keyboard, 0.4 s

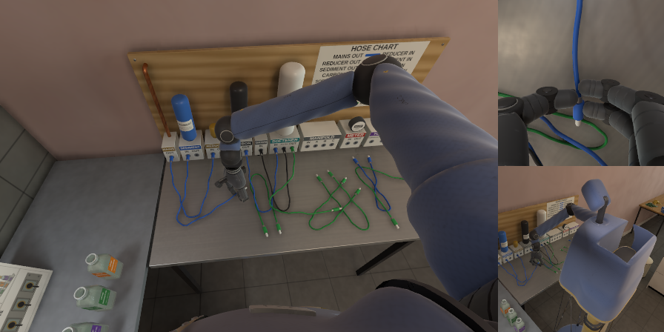R -52 845 525, 4 100 3, -55 0 84, 2, tips 0 -15 158, 15 6 160, -15 13 160. Base. Head -9 51. Camera 884, 0 78 62, 100 0 0

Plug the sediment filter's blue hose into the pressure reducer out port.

> a19 r72 w13 i3 q11 j2 x2 thumb 0 4 -2 index 0 -2 -2 middle 0 -3 -2
